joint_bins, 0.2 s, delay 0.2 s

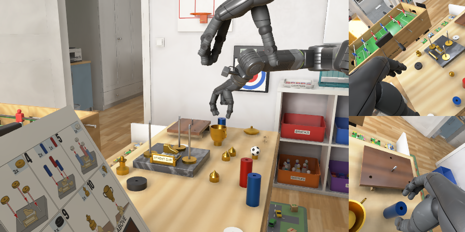R joints 115 103 -109 123 49 -80 78, 368 -532 838, 0 0 -100, 60 -80 0, 44, tips 15 18 124, 23 77 125, 6 77 125, -10 40 66, -22 39 59. L joints 114 33 -68 107 92 -82 45, 448 24 1081, -8 -11 -99, -82 58 0, 96, tips 15 12 123, 21 -106 124, 4 -106 125, -13 -107 122, -28 -104 102. Torso joints 190. Base. Camera 596 604 1125, -4 -97 -25, -100 5 0

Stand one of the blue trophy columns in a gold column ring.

128 128 128 128 128 128 128 120 128 128 128 128 128 128 128 128 128 128 128 128 128 128 128 128 128 128 128 128 128 128 255 128 128 128 128 128 128 128 128 128 128 128 128 128 128 128 128 128 128 128
